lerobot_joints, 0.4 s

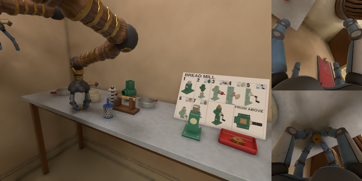R joints -1 78 -106 88 78 -74 -104, 541 208 25, 0 0 -100, -96 -28 0, 44, tips 0 -32 179, 31 0 179, 0 31 178, -31 0 179. L joints 8 99 76 122 -104 -97 -41, 279 678 389, 0 0 -100, 0 -100 0, 195, tips 0 110 179, 110 0 179, 0 -110 179, -110 0 179. Torso joints 401. Camera 77 -555 365, 79 55 -26, 58 -82 3
{"right_j1.pos": -1.4, "right_j2.pos": 77.7, "right_j3.pos": -105.9, "right_j4.pos": 87.8, "right_j5.pos": 77.5, "right_j6.pos": -74.0, "right_j7.pos": -103.6, "right_grip.pos": 22, "right_thumb_x.pos": 0.0, "right_thumb_y.pos": -32.1, "right_thumb_z.pos": 178.8, "right_index_x.pos": 31.2, "right_index_y.pos": 0.1, "right_index_z.pos": 178.6, "right_middle_x.pos": 0.1, "right_middle_y.pos": 31.4, "right_middle_z.pos": 178.3, "right_ring_x.pos": -31.2, "right_ring_y.pos": 0.0, "right_ring_z.pos": 178.6, "left_j1.pos": 7.7, "left_j2.pos": 98.6, "left_j3.pos": 76.5, "left_j4.pos": 121.5, "left_j5.pos": -104.3, "left_j6.pos": -96.8, "left_j7.pos": -41.1, "left_grip.pos": 100, "left_thumb_x.pos": 0.0, "left_thumb_y.pos": 109.7, "left_thumb_z.pos": 178.9, "left_index_x.pos": 109.7, "left_index_y.pos": 0.0, "left_index_z.pos": 178.9, "left_middle_x.pos": 0.0, "left_middle_y.pos": -109.8, "left_middle_z.pos": 178.8, "left_ring_x.pos": -109.8, "left_ring_y.pos": 0.0, "left_ring_z.pos": 178.8, "t1.pos": 400.7}

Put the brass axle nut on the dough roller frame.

{"right_j1.pos": -1.6, "right_j2.pos": 77.2, "right_j3.pos": -106.1, "right_j4.pos": 87.4, "right_j5.pos": 77.0, "right_j6.pos": -73.5, "right_j7.pos": -103.7, "right_grip.pos": 22, "right_thumb_x.pos": 0.0, "right_thumb_y.pos": -30.5, "right_thumb_z.pos": 178.8, "right_index_x.pos": 30.4, "right_index_y.pos": 0.0, "right_index_z.pos": 178.7, "right_middle_x.pos": 0.1, "right_middle_y.pos": 30.5, "right_middle_z.pos": 178.4, "right_ring_x.pos": -30.4, "right_ring_y.pos": 0.0, "right_ring_z.pos": 178.7, "left_j1.pos": 7.7, "left_j2.pos": 98.6, "left_j3.pos": 76.5, "left_j4.pos": 121.5, "left_j5.pos": -104.3, "left_j6.pos": -96.8, "left_j7.pos": -41.1, "left_grip.pos": 100, "left_thumb_x.pos": 0.0, "left_thumb_y.pos": 109.7, "left_thumb_z.pos": 178.9, "left_index_x.pos": 109.7, "left_index_y.pos": 0.0, "left_index_z.pos": 178.9, "left_middle_x.pos": 0.0, "left_middle_y.pos": -109.8, "left_middle_z.pos": 178.8, "left_ring_x.pos": -109.8, "left_ring_y.pos": 0.0, "left_ring_z.pos": 178.8, "t1.pos": 400.8}
